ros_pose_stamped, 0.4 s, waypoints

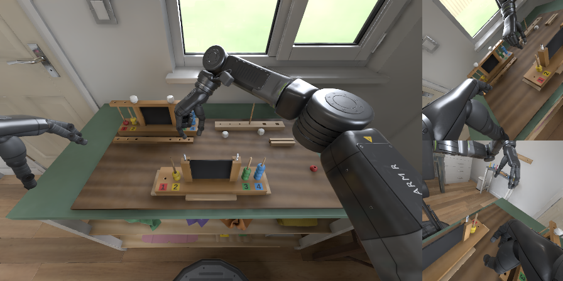R 512 65 150, -26 -6 -96, -32 95 3, 18, tips 15 24 124, 15 70 125, 6 43 74, -10 40 66, -22 40 59. L 356 333 223, 0 0 -100, -97 26 0, 96, tips 15 12 123, 21 -106 124, 4 -106 125, -13 -107 122, -28 -104 102. Base. Head 0 37. Camera 160 2 487, 69 0 -72, 0 -100 0
right_pose: {position: {x: 0.5115, y: 0.0646, z: 0.1502}, orientation: {x: 0.162, y: -0.977, z: 0.006, w: 0.136}}
right_gripper: {position: 0.0177}
right_thumb: {thumb_x: 0.0155, thumb_y: 0.0240, thumb_z: 0.1240}
right_index: {index_x: 0.0153, index_y: 0.0702, index_z: 0.1255}
right_middle: {middle_x: 0.0062, middle_y: 0.0432, middle_z: 0.0744}
right_ring: {ring_x: -0.0096, ring_y: 0.0400, ring_z: 0.0658}
right_little: {little_x: -0.0217, little_y: 0.0395, little_z: 0.0593}
left_pose: {position: {x: 0.3557, y: 0.3333, z: 0.2226}, orientation: {x: -0.610, y: 0.793, z: 0.001, w: 0.000}}
left_gripper: {position: 0.0960}
left_thumb: {thumb_x: 0.0151, thumb_y: 0.0120, thumb_z: 0.1231}
left_index: {index_x: 0.0211, index_y: -0.1057, index_z: 0.1242}
left_middle: {middle_x: 0.0040, middle_y: -0.1062, middle_z: 0.1253}
left_ring: {ring_x: -0.0125, ring_y: -0.1069, ring_z: 0.1216}
left_little: {little_x: -0.0281, little_y: -0.1044, little_z: 0.1022}
base: {forward: 0.0000, left: 0.0000, turn_left: 0.000}
head: {pan: -0.001, tilt: 0.647}

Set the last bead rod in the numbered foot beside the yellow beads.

right_pose: {position: {x: 0.6049, y: -0.0501, z: 0.1868}, orientation: {x: -0.078, y: -0.994, z: -0.039, w: 0.068}}
right_gripper: {position: 0.0183}
right_thumb: {thumb_x: 0.0157, thumb_y: 0.0240, thumb_z: 0.1240}
right_index: {index_x: 0.0152, index_y: 0.0696, index_z: 0.1254}
right_middle: {middle_x: 0.0067, middle_y: 0.0433, middle_z: 0.0741}
right_ring: {ring_x: -0.0097, ring_y: 0.0400, ring_z: 0.0655}
right_little: {little_x: -0.0214, little_y: 0.0396, little_z: 0.0588}
left_pose: {position: {x: 0.3557, y: 0.3336, z: 0.2225}, orientation: {x: -0.610, y: 0.792, z: 0.001, w: 0.000}}
base: {forward: 0.0001, left: 0.0000, turn_left: 0.000}
